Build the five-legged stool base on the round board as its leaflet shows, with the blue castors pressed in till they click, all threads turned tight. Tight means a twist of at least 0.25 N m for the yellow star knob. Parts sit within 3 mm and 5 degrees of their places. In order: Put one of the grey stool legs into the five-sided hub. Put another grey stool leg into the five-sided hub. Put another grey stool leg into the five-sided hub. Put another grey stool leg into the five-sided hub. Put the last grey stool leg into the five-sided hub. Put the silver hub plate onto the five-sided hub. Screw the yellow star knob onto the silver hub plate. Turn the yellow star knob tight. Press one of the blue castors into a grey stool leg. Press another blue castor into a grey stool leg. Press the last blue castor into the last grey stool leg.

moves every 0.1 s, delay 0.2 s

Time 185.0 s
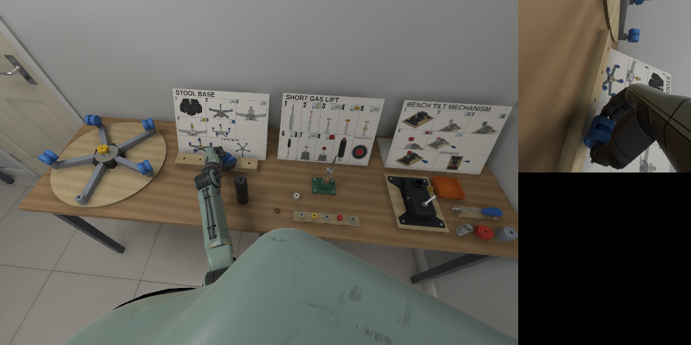C554 R469703408557557559428500570044t519523649i531586650m508586650r487548580e481663272 E439554

Rt503531492i498485497m500486496
Rt503532491i498483496m499484495r500500497
Rr500500497
R500499500r500500497
R500493500r500501497
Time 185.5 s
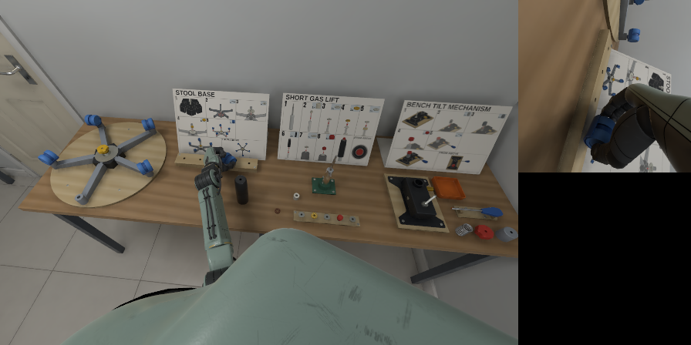C554 R469703408557558559428500570041t519525648i531585650m508585650r487549574e481663272 E439554

R499486499r500501497
R494478497500499500500
R487474494500498500500r500501497
R473478488500496500500
R463487484500494500500
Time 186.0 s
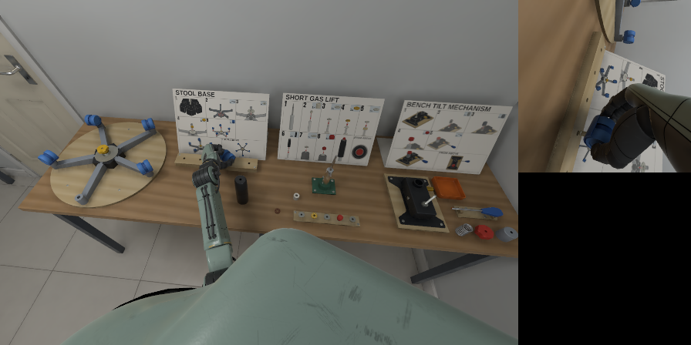C554 R466695407556558560427500569041t520525648i530585650m508585649r487550570e481663271 E439554

R456492481500492500500r500501498
R454494479500491500500
R453495478500490500500
R452496478500490500500
R452497478500489500500
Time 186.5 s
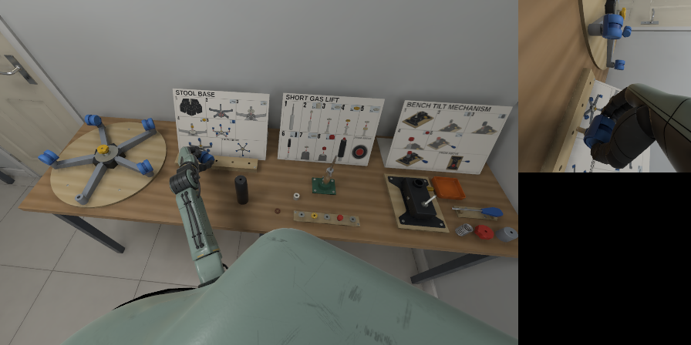C554 R442690397546558567418500557041t520525648i530585650m508585649r487551567e477665266 E439554

R453498478500488500500
R453498479500488501500
R452498479500487501500
R452498480500487500500
R452498481500487500500
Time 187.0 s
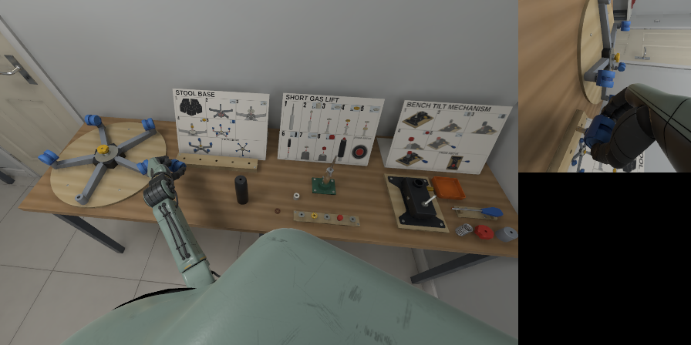C554 R414689385530557576407500537041t520525648i530585650m508585649r487551567e473665262 E439554

R452498482500486501500
R452498483499485501500
R451498484499485500500
R451498485500485500500
R450498486500485501500
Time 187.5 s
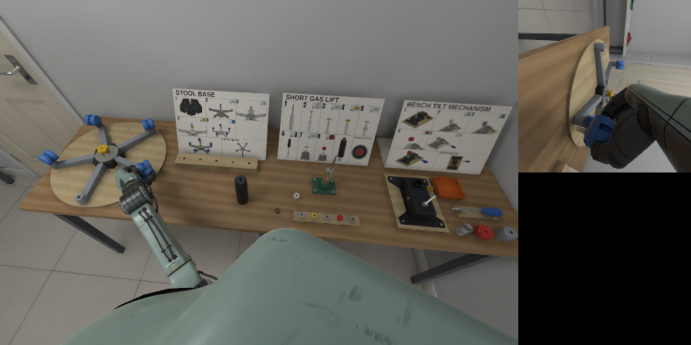C554 R387688376510557581401500512041t520525648i530585650m508585649r487551567e466663264 E439554

R451498488500486501500
R450497489499486501500
R449497489499486500500
R449497490500487500500
R450497490500488501500t501531491m500485495r500501500
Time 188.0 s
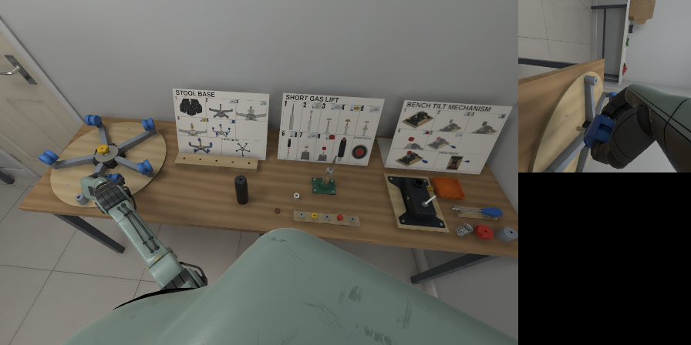C554 R358687369489557581401500486041t520525648i530585650m508585649r487551567e455657270 E439554

R449497491500489501500
R450498491500490501500
R455500492499492501500
R461503493499494500500
R475505496500496500500
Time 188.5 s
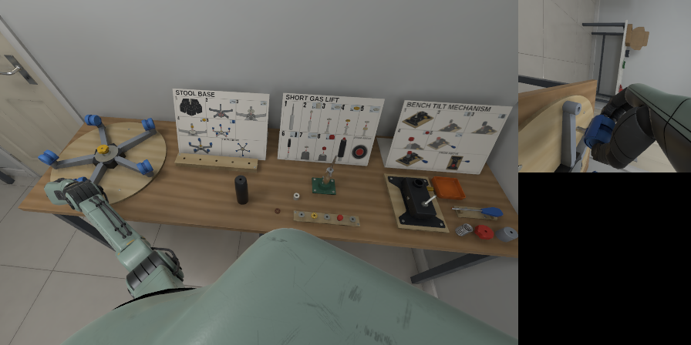C554 R330686364473557578405500468041t519525648i531585650m508585650r487552567e439645278 E439554

R488506498
R497504500
hold
hold
hold
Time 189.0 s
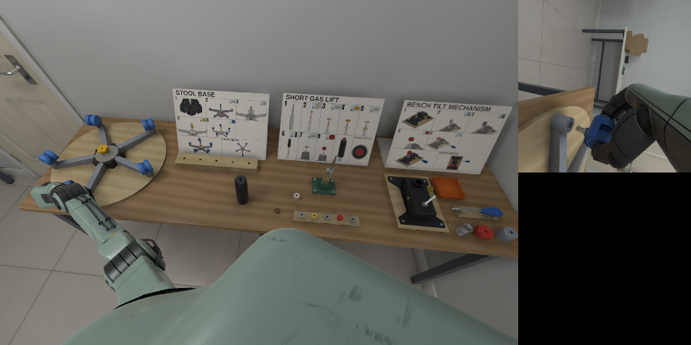C554 R322689363471557577407500464041t519525648i531585650m508585650r487552567e434640280 E439554

R501503498
R502506497
R502508497
R501507498t503531491
R500507499
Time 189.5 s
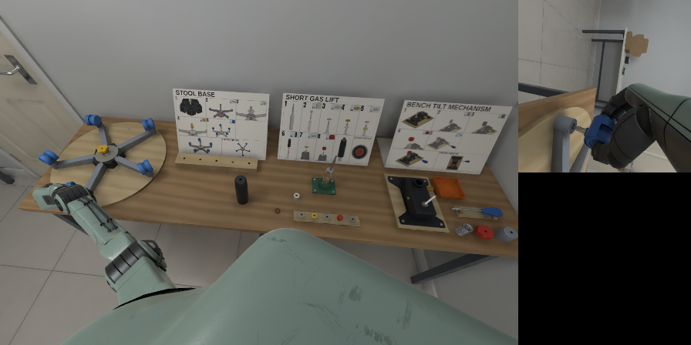C554 R323691362471557577407500464041t519525648i531585650m508585650r487552567e434641280 E439554

R500506499
hold
hold
hold
hold
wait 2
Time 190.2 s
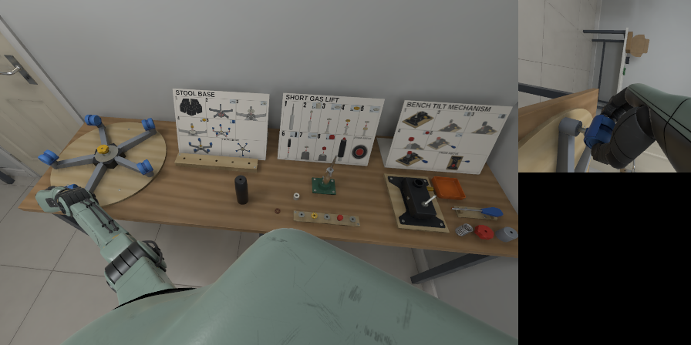C554 R323693361471557577407500464041t519525648i531585650m508585650r487552567e434641280 E439554

hold
R501502496
R502505493
R502508494
R501510497
R500513498
R500512499
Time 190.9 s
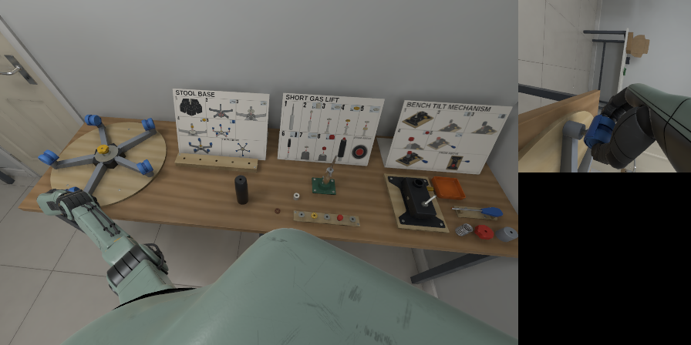C554 R324697359471557577407500464041t518525648i531585650m508585650r487552567e435642278 E439554

R501515499t505531491
R501517500
R501516500t508532491i499485496
R501514500t506532492
R501506500
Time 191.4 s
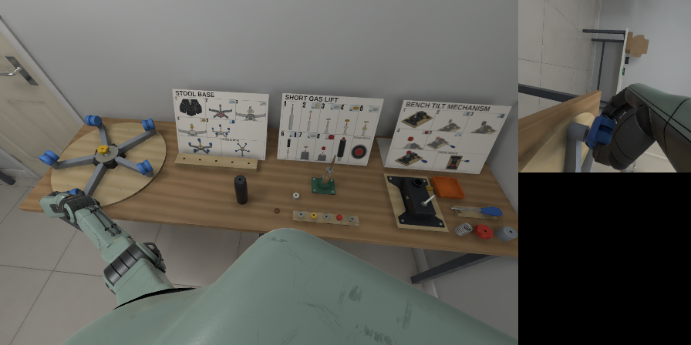C554 R322698360470556578406499465041t515524648i530584649m508585649r487552567e433641280 E439554

R501498500
R501497500
R501498500
R501498500
R500498499
